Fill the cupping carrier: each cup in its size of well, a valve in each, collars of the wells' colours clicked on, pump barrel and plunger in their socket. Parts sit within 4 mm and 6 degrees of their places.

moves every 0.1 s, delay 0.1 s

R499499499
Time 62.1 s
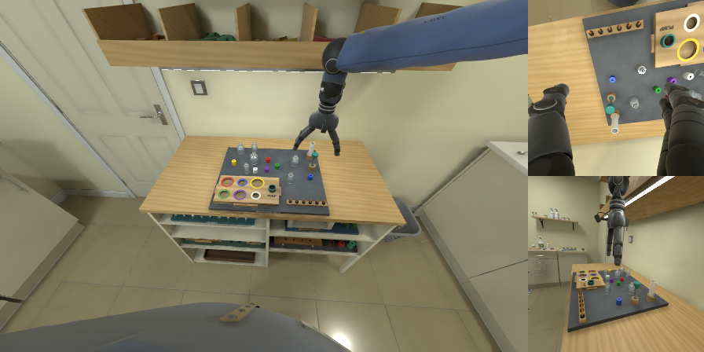C546 R558622407500600500404500527152t500408677i515590678m485590678e626502329 E516546

B500500504
B498500515
B496499530
B495499544
R497498499 B494499555
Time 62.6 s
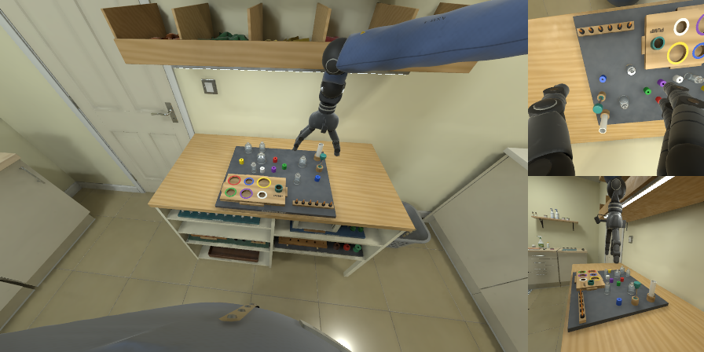C546 R557622407500600500404500527152t500408677i515590678m485590678e625502329 E516546

B493498563
B492498569
B492498571
B492499568
B493499562
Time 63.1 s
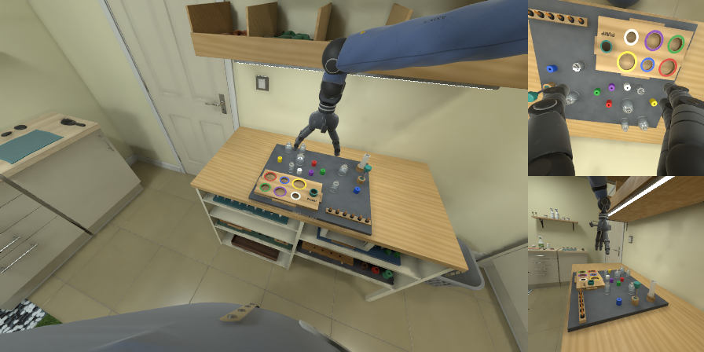C546 R558622407500600500404500527152t500408677i515590678m485590678e629502326 E516546

B494499554
B495499542
B497499528
B499500513
hold
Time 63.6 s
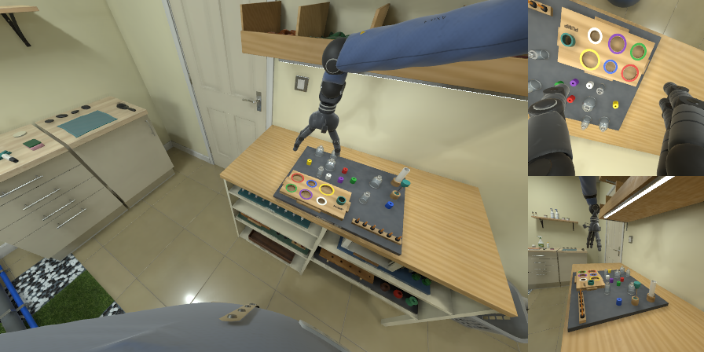C546 R558622407500600500404500527152t500408677i515590678m485590678e626502329 E516546

hold
hold
hold
R498502499e499506502
R499510499e499514502
R499518499e500522502
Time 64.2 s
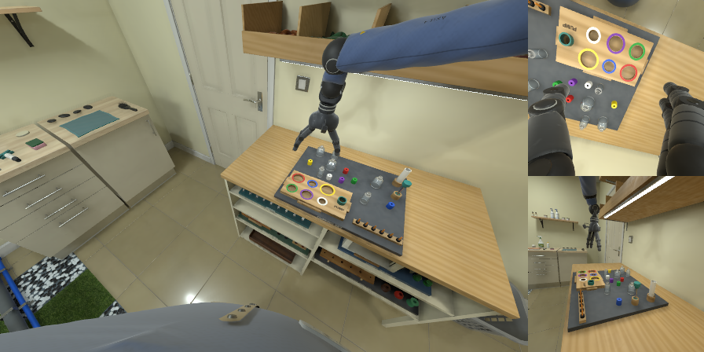C546 R558622407500600500404500527152t500408677i515590678m485590678e626503329 E516546

R499523499e500525502
R499523500e499525502
R498521499e499525502
R498518499e500524501
R499517499e500523501
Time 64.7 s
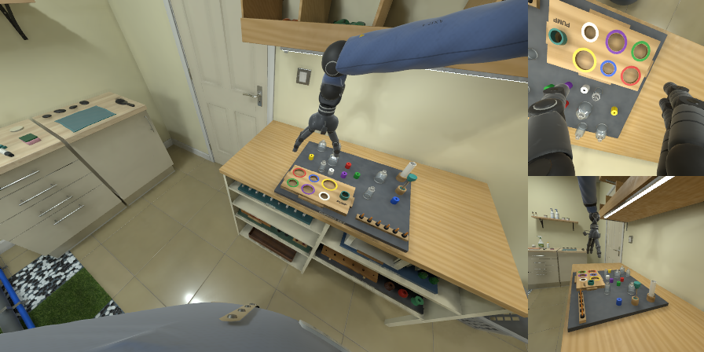C546 R558624407500600500404500527152t500408677i515590678m485590678e626504329 E516546

R499512499e499518500
hold
hold
hold
hold
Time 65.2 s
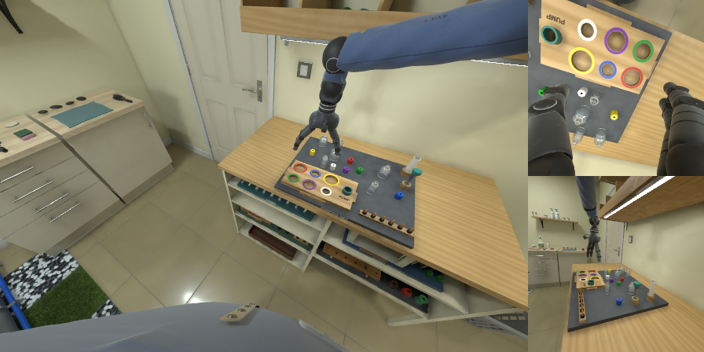C546 R558622407500600500404500527152t500408677i515590678m485590678e626502329 E516546

hold
E497500
E479497
E449492
E416487
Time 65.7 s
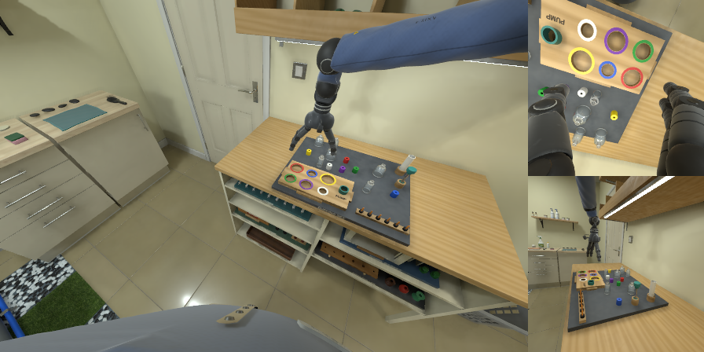C546 R543622411500600500402500519152t500408677i515590678m485590678e618502339 E511546

E395485
E392484
E408487
E440491
hold
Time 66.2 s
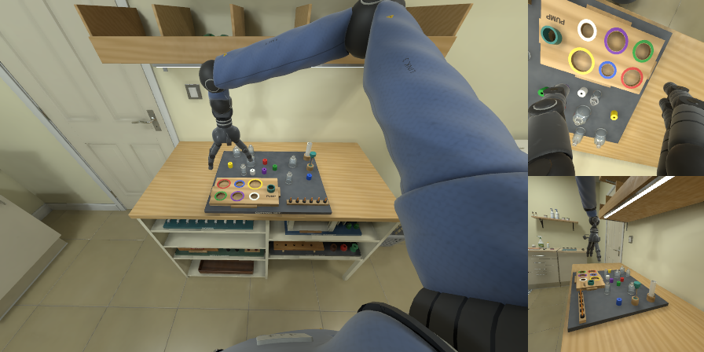C541 R446624407500600500406500467152t500408677i515590678m485590678e547504382 E481541

hold
hold
hold
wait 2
R502496506t500503500i500497500m500497500
R504494514t500512500i500489500m500489500
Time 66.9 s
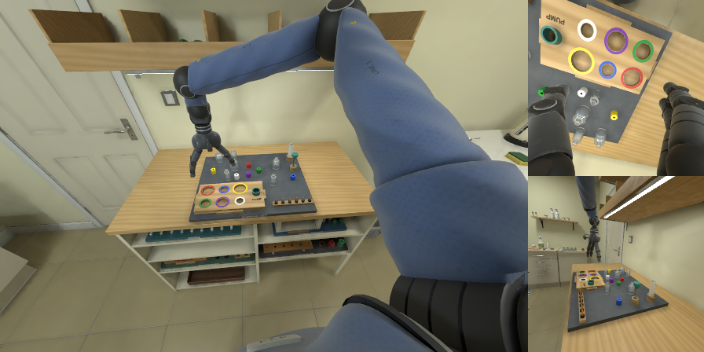C541 R443623406500600500406500465152t500409677i515589678m485589678e544504383 E480541

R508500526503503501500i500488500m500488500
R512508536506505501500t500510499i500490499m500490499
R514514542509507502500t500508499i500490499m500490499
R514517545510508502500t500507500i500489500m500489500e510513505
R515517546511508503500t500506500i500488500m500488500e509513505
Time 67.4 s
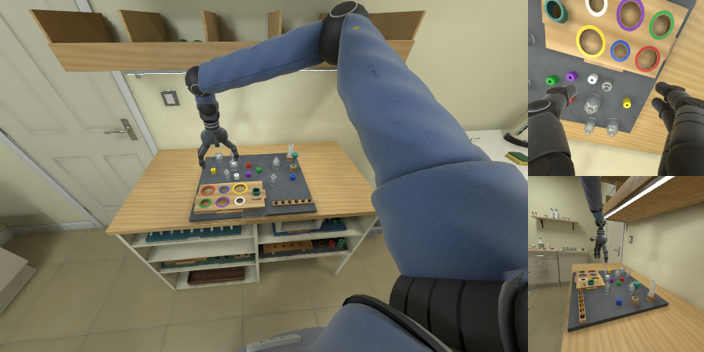C541 R448628425498600509404501473125t500425676i515572678m485572678e548508385 E480541

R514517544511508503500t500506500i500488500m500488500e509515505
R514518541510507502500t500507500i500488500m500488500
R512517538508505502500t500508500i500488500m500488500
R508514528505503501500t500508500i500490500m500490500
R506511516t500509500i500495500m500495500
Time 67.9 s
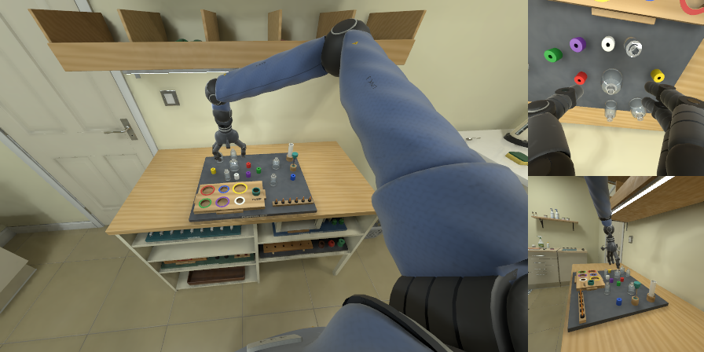C541 R456638448496597524401500485096t500436677i515554678m485554678e551516387 E480541

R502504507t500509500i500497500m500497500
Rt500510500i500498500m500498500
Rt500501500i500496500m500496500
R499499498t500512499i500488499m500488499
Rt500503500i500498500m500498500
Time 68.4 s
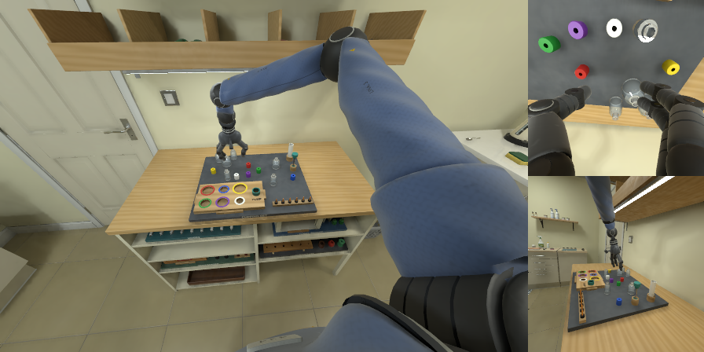C541 R457640452496597526401500485079t500446677i515548678m485548678e551517387 E480541

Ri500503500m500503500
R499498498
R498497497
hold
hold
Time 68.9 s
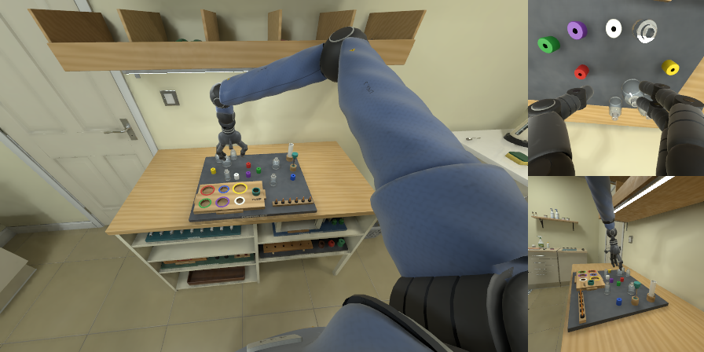C541 R456640451496597526401500485076t500450677i515548678m485548678e551517387 E480541

R498498499501500500500i500501500m500501500
R495494502505500501500t500496500i500504500m500504500
R491491505508499501500
R486492509507493498500e485497499
R482497513503487496500t500499500e475498499
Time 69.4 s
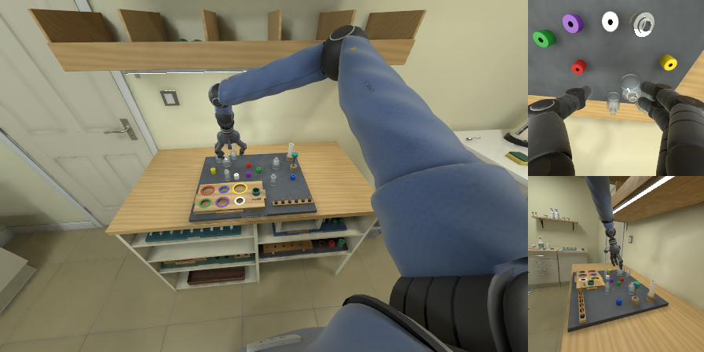C541 R453638453495594533401501483082t500447677i515551678m485551678e549515387 E480541

R480500515501485495500
R482502514501486495500
R485504511501491497500
R489504508
R495502504
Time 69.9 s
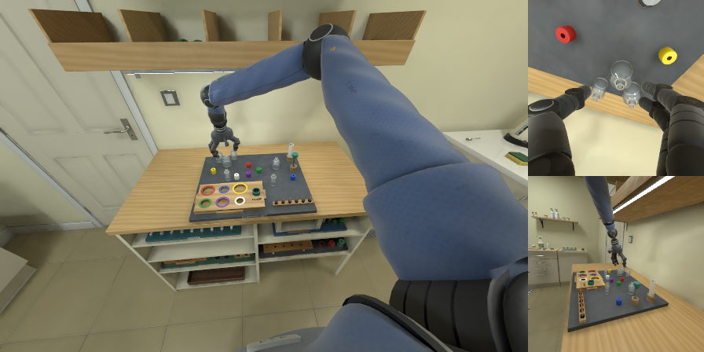C541 R444640461495594533408509462083t500446677i515552678m485552678e537517386 E480541

hold
hold
hold
R499506499495499499500t500504500i500496500m500496500
R499515499489499498500t500505500i500495500m500495500
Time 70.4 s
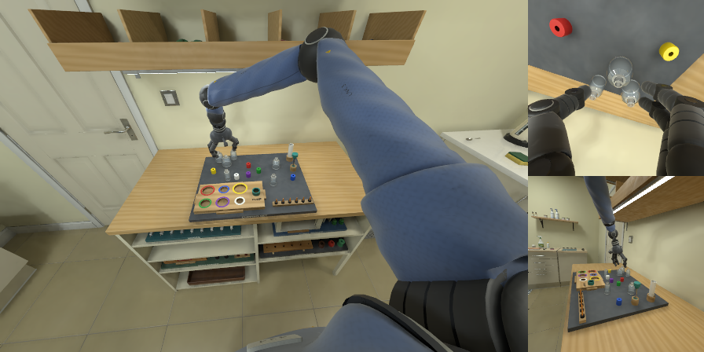C541 R444641462495594533408508462083t500447677i515552678m485552678e536518386 E480541

R499520500486500498500t500505500i500495500m500495500
R499520501485500499500t500505500i500495500m500495500
R499519500486500499500t500505500i500495500m500495500
R500516499488500498500t500505500i500495500m500495500
R499510499491500499500t500505500i500495500m500495500e471526498
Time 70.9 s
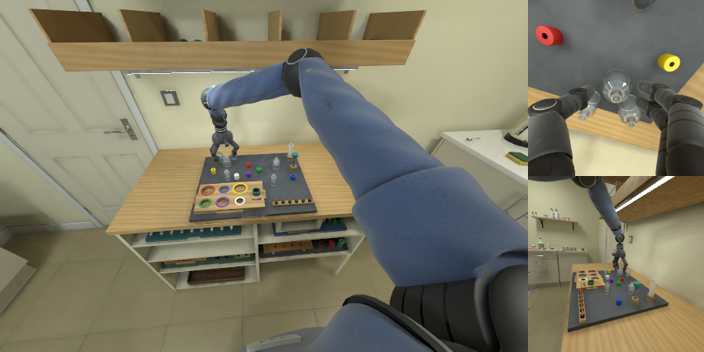C541 R444652462498600507408501460067t500454677i515544678m485544678e522531387 E480541

R500505499495500499500t500505500i500495500m500495500e480524499
R501502499498500499500t500505500i500495500m500495500
R500500498t500505500i500495500m500495500
Rt500505500i500495500m500495500
R499497498501500500500t500505500i500495500m500495500
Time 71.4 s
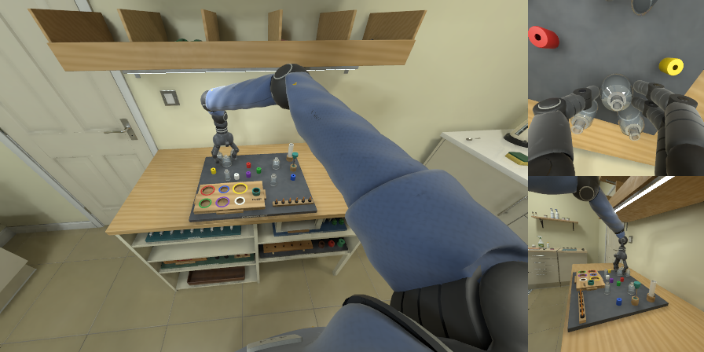C541 R444655462499600499408499460052t500462677i515537678m485536678e519536387 E480541

R500490498505500500500t500501500i500500501m500495500
R501483497510500501500t500503499i500498500m500499500
R502478494514500502500t500508498i500495499m500496499
R503477491516500502500t500513497i500491498m500493498
R503478489517500502500i500491498m500491498
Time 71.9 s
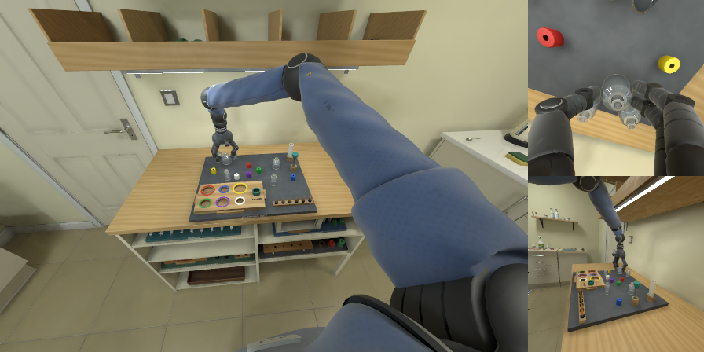C541 R444648461497599516408504460049t500464677i515536678m485535678e534526388 E480541

R503480487517500502500t500513497i500490498m500490498
R505482483517500502500e524482498
R507483480515500501500t500512497i500490498
R510484475506500501500
R513486472496500500500
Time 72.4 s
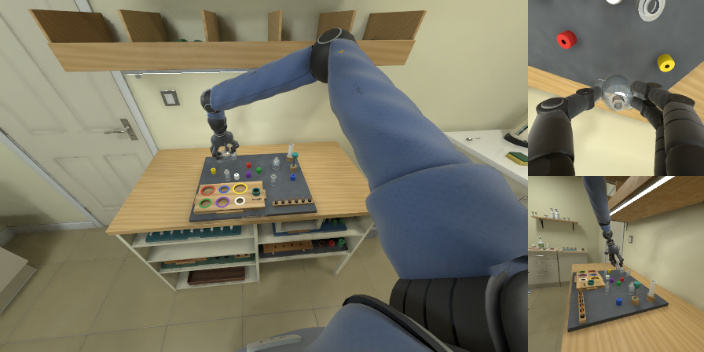C541 R447638453494590544408512463047t500465677i515535678m485535678e548515387 E480541

R516489467489500499500e516493498
R518493461485500498500e515494498
R520497457485500498500e517498499
R520499455485500498500e519501500
R520501457484500498500e517503500
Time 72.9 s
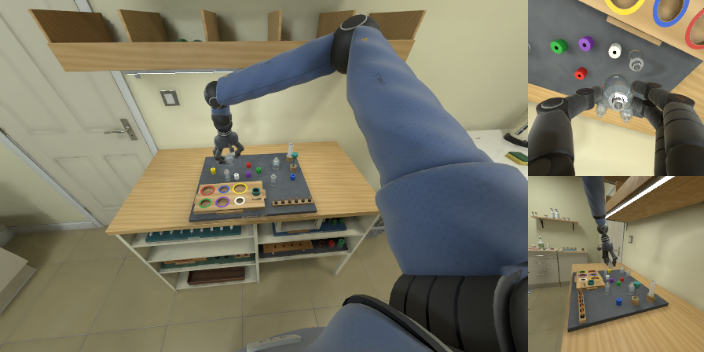C541 R459635431496597523408505461047t500465677i515535678m485534678e559511386 E480541

R519503459484500498500
R517506464485500498500
R514509468486500498500
R513515470491500499500
R511521472
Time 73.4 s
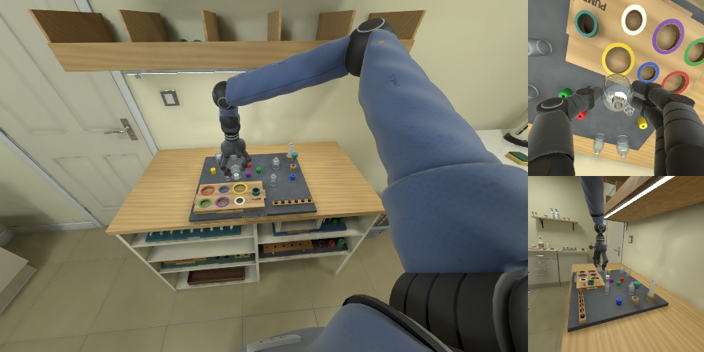C541 R467638413498600501408499460047t500465677i515535678m485534678e568515386 E480541

R508522481e504513503
R503517491
R500509497
hold
hold
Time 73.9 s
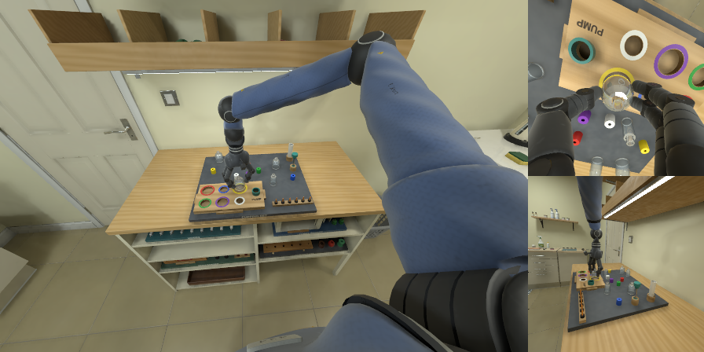C541 R470648406499600499408498460047t500465677i515535678m485534678e569519387 E480541

hold
hold
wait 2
R500498498
hold
hold
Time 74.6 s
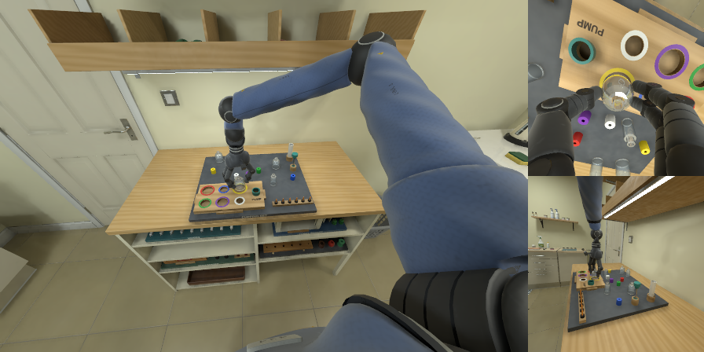C541 R470647406498600499408498460047t500465677i515535678m485534678e569519387 E480541

hold
R499500499
R498502499
R498503499
R499503499500500501500
R499503499
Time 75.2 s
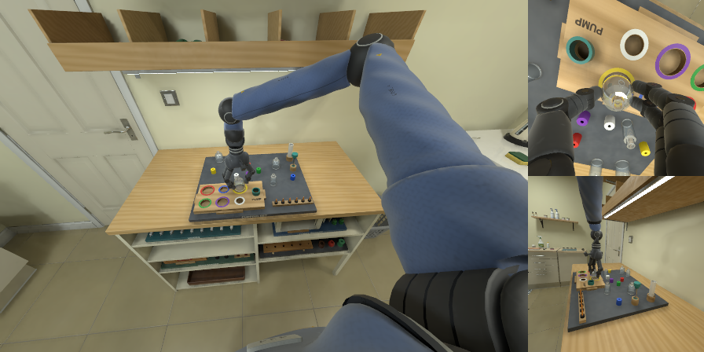C541 R470649406498600499408498460047t500465677i515535678m485534678e569521387 E480541

R500503499
R499503498
R499504498
R499504499
R500503499
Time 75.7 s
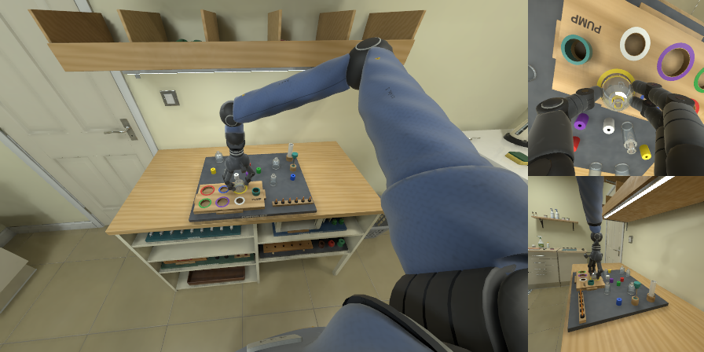C541 R470652407498600499408497460047t500465677i515535678m485534678e569523388 E480541

R500503498
R500504498
R500503499
R499498499
hold
hold
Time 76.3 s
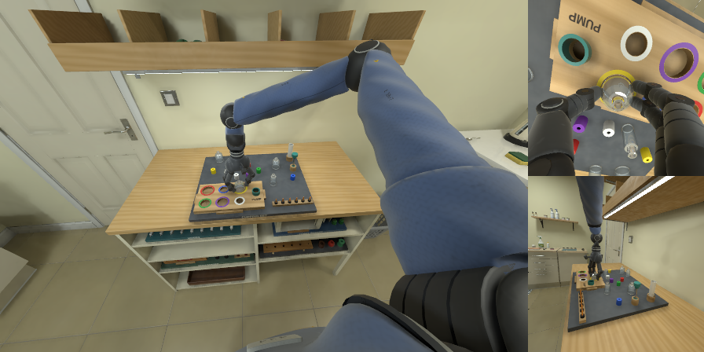C541 R470653406498600499408497460047t500465676i515535678m485534678e569524388 E480541

hold
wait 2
Rt500510498i500492499
R499499499500499500500t500505499i500496499m500496499
Rt500499500i500501500m500501500
Rt500498500i500502500m500502500
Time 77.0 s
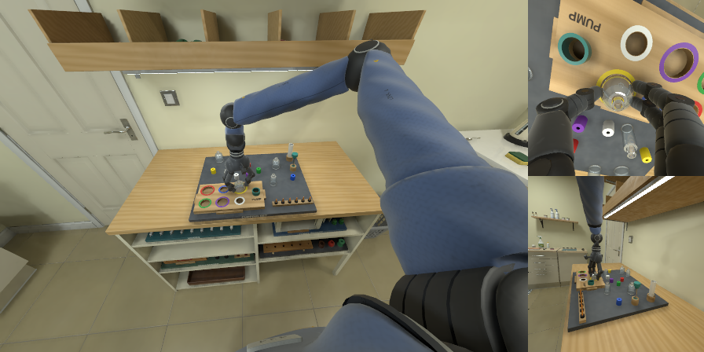C541 R469653406497600499409497459049t500464677i515536678m485535678e569524388 E480541

R500497498500499500500t500497500i500503500m500503500
R499495499t500497500i500504500m500504500
R498487501t500491500i500509500m500509500
R496480504t500488500i500511500m500511500
R490475514t500490500m500509500
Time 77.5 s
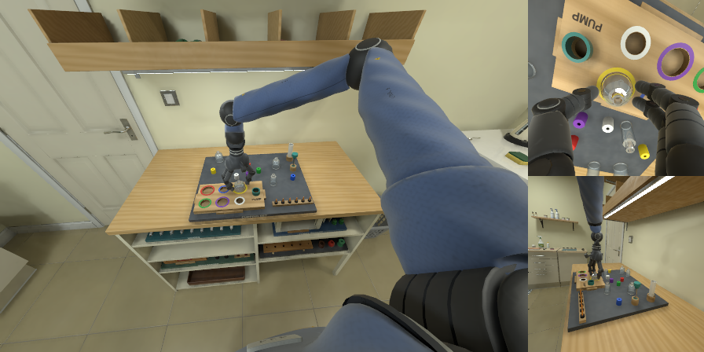C541 R468648408497600499409497458071t500453677i515547678m485546678e569521388 E480541

R483475526501500500500
R479481532505503501500e479492500
R478489533509506501500e481495500
R477493536511507502500e480500501
R474495540512507503500e477503502
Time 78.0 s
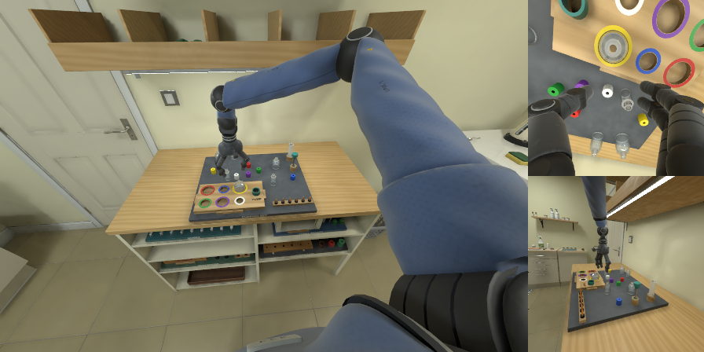C541 R458640426496599509406499465077t500450677i515549678m485549678e559517387 E480541

R473496542511507502500
R472497542510506502500
R472498543510506502500
R473497542511506502500e469510501
R474497540513507503500e470508500
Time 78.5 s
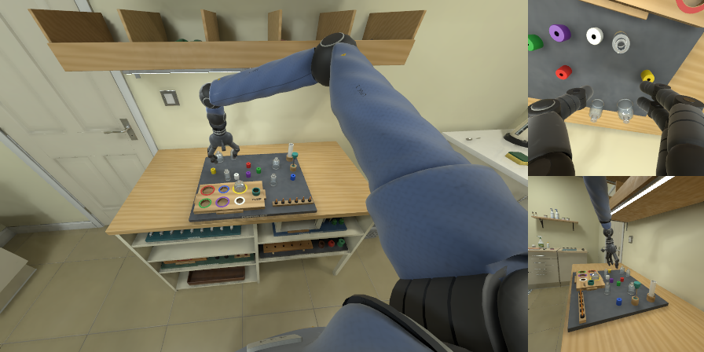C541 R443639450495596527403501476077t500450677i515549678m485549678e542520388 E480541

R475498537514508503500e471511500
R478499535510506502500e471512499
R480500531506503502500
R484502524504501501500
R489504515
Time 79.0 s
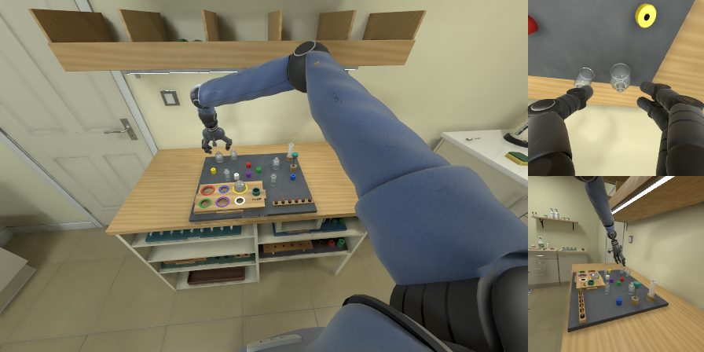C541 R432640470495591541401501485077t500450677i515549678m485549678e528525387 E480541

R495502507
R498499501
hold
hold
R499506500494500499500t500504500i500496500m500496500
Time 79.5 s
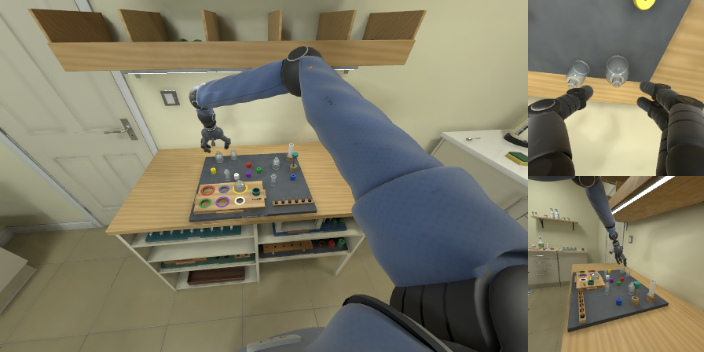C541 R431640471494591541401501485077t500450677i515549678m485549678e526526387 E480541

R500514502487500499500t500505500i500495500m500495500
R499520502483500499500t500505500i500495500m500495500
R500521501482500498500t500505500i500495500m500495500
R500517500484500498500t500505500i500495500m500495500
R500514499485501498500t500505500i500495500m500495500e438533483
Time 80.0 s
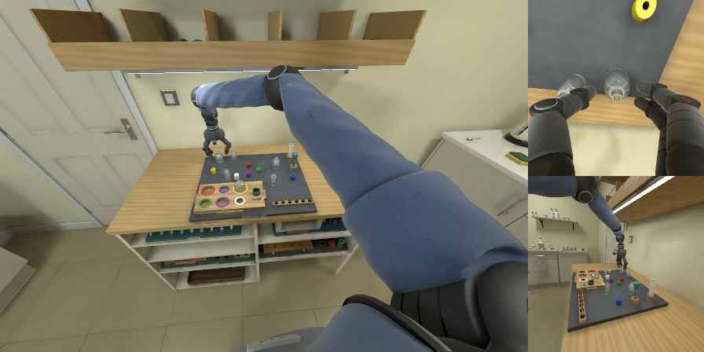C541 R431652472497599510401499485061t500458677i515542678m485541678e509539384 E480541

R500510499489501499500t500505500i500495500m500495500e440534479
R498504499493500499500t500505500i500495500m500495500e449531480
R500501498t500505500i500495500m500495500e465523486
Rt500505500i500495500m500495500
Rt500505500i500494500m500495500
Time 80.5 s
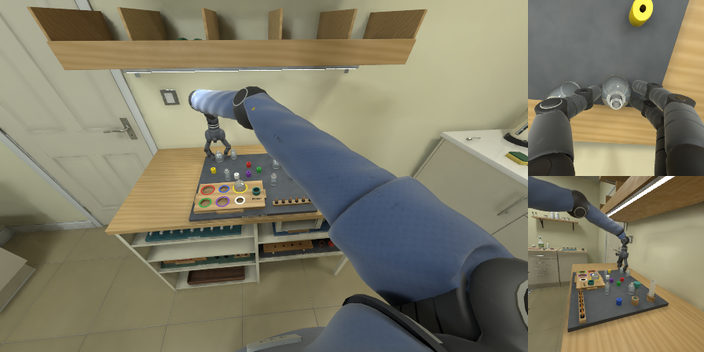C541 R431654473498600500401498486047t500465677i515534678m485534678e492548377 E480541

R503501496500500500500t500505500i500495500m500495500
R503499496502500500500t500501500i500499500m500495500
R502494495507500500500m500495500
R502489493511500500500t500505499i500496499m500498499
R502485491513500501500t500510497i500492498m500496498
